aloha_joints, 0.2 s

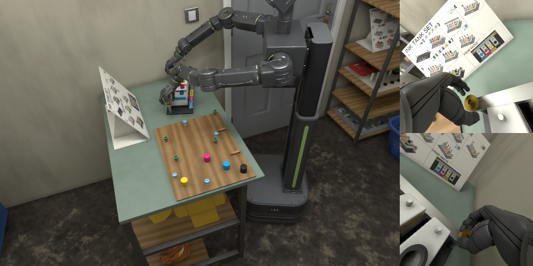R joints 88 42 -116 68 80 -29 30, 667 -281 96, 0 0 -100, 99 15 0, 15, tips 14 26 104, 20 48 104, 5 57 106, -8 36 47, -18 35 43. L joints 82 0 -106 57 53 -73 99, 640 1 97, 0 -1 -100, -88 -48 0, 44, tips 13 -11 105, 20 -68 105, 5 -67 105, -8 -34 55, -18 -33 50. Torso joints 759. Base. Camera 231 1324 1127, 13 -71 -69, -99 -11 -7
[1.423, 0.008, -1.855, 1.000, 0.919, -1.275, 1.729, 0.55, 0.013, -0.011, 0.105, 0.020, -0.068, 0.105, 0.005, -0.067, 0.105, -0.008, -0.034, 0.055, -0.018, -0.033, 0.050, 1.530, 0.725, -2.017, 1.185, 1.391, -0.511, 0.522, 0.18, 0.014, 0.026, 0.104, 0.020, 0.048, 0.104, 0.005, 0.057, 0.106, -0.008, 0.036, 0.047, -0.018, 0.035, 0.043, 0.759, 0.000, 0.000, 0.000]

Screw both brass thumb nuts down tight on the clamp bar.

[1.412, -0.030, -1.848, 0.950, 0.925, -1.329, 1.780, 0.55, 0.013, -0.011, 0.105, 0.020, -0.068, 0.105, 0.005, -0.068, 0.105, -0.008, -0.034, 0.055, -0.018, -0.033, 0.049, 1.529, 0.730, -2.016, 1.177, 1.399, -0.512, 0.508, 0.01, 0.006, 0.043, 0.097, 0.019, 0.046, 0.103, 0.004, 0.039, 0.098, -0.008, 0.035, 0.048, -0.018, 0.035, 0.043, 0.759, 0.000, 0.000, 0.000]
